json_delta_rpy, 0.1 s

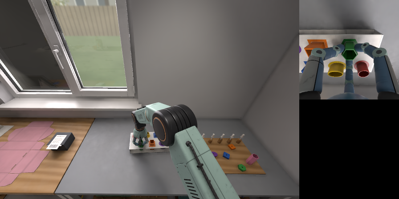R 528 292 87, -2 0 -100, 42 91 0, 27, tips 0 -20 146, 20 11 146, -19 11 146. Base. Camera 57 213 799, 81 3 -58, 4 -100 0

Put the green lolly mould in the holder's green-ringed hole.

{"arm": {"grip": 0.09, "thumb": {"thumb_x": 0.0, "thumb_y": -1.3, "thumb_z": 0.2}, "index": {"index_x": 1.3, "index_y": 1.4, "index_z": 0.9}, "middle": {"middle_x": -1.8, "middle_y": 1.7, "middle_z": 1.1}}}
